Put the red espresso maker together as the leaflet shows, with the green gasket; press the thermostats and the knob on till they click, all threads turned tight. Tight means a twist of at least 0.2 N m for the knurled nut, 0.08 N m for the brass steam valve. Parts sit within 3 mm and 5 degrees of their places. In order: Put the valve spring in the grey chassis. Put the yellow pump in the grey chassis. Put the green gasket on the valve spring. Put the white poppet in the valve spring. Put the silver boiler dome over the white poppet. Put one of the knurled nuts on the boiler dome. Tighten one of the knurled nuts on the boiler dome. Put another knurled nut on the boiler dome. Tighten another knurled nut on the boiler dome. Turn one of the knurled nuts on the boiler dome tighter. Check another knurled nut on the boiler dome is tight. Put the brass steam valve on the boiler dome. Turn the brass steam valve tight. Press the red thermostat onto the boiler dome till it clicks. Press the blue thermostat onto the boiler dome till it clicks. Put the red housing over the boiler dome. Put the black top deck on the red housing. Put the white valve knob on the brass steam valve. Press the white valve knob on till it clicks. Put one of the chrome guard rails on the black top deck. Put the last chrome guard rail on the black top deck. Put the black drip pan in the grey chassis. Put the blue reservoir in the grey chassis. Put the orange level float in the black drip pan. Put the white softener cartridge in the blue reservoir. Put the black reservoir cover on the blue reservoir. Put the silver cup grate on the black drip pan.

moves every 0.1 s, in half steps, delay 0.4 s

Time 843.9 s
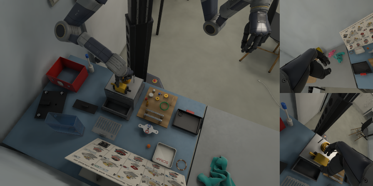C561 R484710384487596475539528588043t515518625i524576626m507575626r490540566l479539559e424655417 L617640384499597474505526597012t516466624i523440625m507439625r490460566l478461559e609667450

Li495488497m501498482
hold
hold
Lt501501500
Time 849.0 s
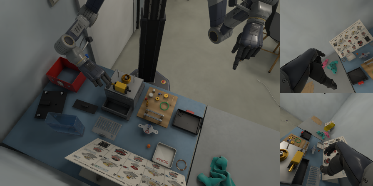C561 R463688373521597484576474441043t516518625i524576626m507575626r490540566l479539559e443666470 L599640366490597477537525589072t515513623i515395624m506457574r490460566l478461559e614667430

B489531423
B489531425
B490530429
B490527434
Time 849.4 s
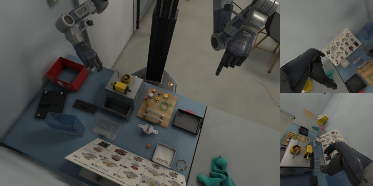C561 R453688398517596480560474424043t516518625i524576626m507575626r490540566l479539559e457666497 L583640358485597480558525577072t515513623i515395624m506457574r490460566l478461559e613667416

B491524439
B492522445
B493519453
B494516461
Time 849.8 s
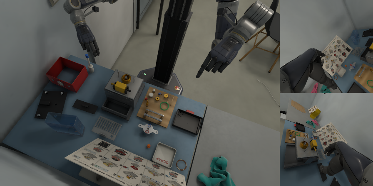C561 R449688425511597476539474412043t516518625i524576626m507575626r490540566l479539559e475666517 L566640354480597484576525560072t515513623i515395624m506457574r490460566l478461559e610667404

B495513469
B496509478
B498505487
hold
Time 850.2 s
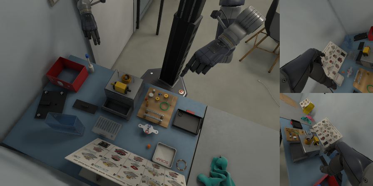C561 R450688442507597475525474407043t516518625i524576626m507575626r490540566l479539559e490666529 L555640354478597487584525548072t515513623i515395624m506457574r490460566l478461559e606667396

hold
hold
hold
hold
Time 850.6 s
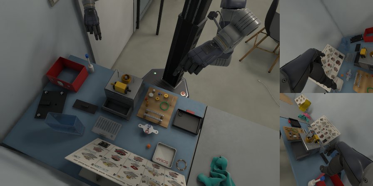C561 R451688447506597475521474406043t516518625i524576626m507575626r490540566l479539559e495666532 L552640354477597488586526544072t515513623i515395624m506457574r490460566l478461559e604667394

hold
hold
hold
hold
